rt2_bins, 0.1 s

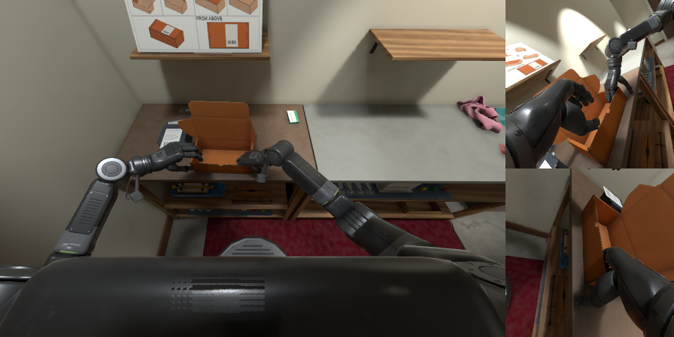R 430 15 776, 2 2 -100, 46 89 3, 69, tips 15 5 124, 21 88 125, 4 90 125, -13 90 122, -28 91 108. L 389 205 911, 31 -50 -81, -41 70 -59, 35, tips 15 -22 124, 21 -72 125, 4 -72 125, -13 -72 122, -27 -74 109. Base. Head 0 58. Camera 63 1 1411, 52 0 -86, 0 -100 0

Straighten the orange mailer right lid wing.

0 128 128 142 128 128 124 131 128 137 127 128 123 128 128 125 127 128 127 128 128 127 128 128 128 128 128 128 128 163 128 128 128 128 128 128 128 128 128 128 128 128 128 128 128 128 128 128 128 128
